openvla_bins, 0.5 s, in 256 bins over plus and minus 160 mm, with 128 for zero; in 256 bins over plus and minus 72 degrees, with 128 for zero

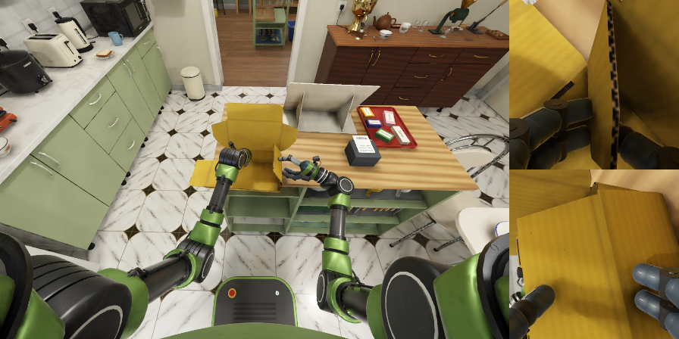R 126 -16 800, -76 -18 62, 38 65 66, 60, tips 0 -39 145, 12 37 146, -12 39 147. L -89 -26 909, -28 21 94, 79 -50 35, 0, tips 0 6 144, 12 -8 145, -12 -7 144. Base. Head 0 54. Camera 746, 0 -58 -81

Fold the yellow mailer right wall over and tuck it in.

121 155 131 100 162 142 178 128 116 128 128 138 128 128 138 128 128 128 128 128 128 128 0 128 128 128 128 128 128 128 128 128 128 128 128 128 128
